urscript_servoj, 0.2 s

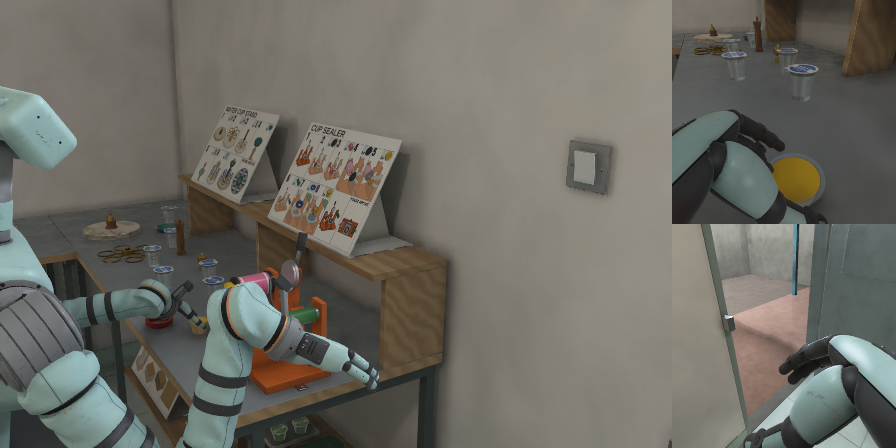R joints 32 14 20 138 46 -139 121, 492 -351 252, 66 23 -71, 34 -94 1, 62, tips 12 2 104, 17 76 106, 3 76 106. L joints 12 41 -10 107 17 -88 152, 532 428 36, 70 -6 -71, -9 -100 0, 47, tips 13 1 105, 13 -80 106, 5 -37 63. Torso joints 228. Base. Camera -3 -1088 731, 51 81 -27, 85 -53 0
servoj([0.5525, 0.2357, 0.3482, 2.4099, 0.7964, -2.4311, 2.1166]) # right
rq_move(60) # right
set_thumb([0.012, 0.002, 0.104]) # right
set_index([0.017, 0.076, 0.106]) # right
set_middle([0.003, 0.076, 0.106]) # right
servoj([0.2011, 0.7195, -0.1714, 1.8648, 0.2939, -1.5362, 2.6511]) # left
rq_move(107) # left
set_thumb([0.013, 0.001, 0.105]) # left
set_index([0.013, -0.080, 0.106]) # left
set_middle([0.005, -0.037, 0.063]) # left
set_torso([0.228])
set_base([0.000, 0.000, 0.0000])

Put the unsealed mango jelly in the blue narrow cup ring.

servoj([0.5507, 0.2366, 0.3470, 2.4091, 0.7953, -2.4287, 2.1165]) # right
set_thumb([0.013, 0.002, 0.104]) # right
set_index([0.018, 0.076, 0.105]) # right
set_middle([0.003, 0.076, 0.105]) # right
servoj([0.2066, 0.7164, -0.1764, 1.8511, 0.2868, -1.5251, 2.6497]) # left
set_thumb([0.013, 0.002, 0.105]) # left
set_middle([0.005, -0.036, 0.062]) # left
set_base([0.000, 0.000, -0.0001])
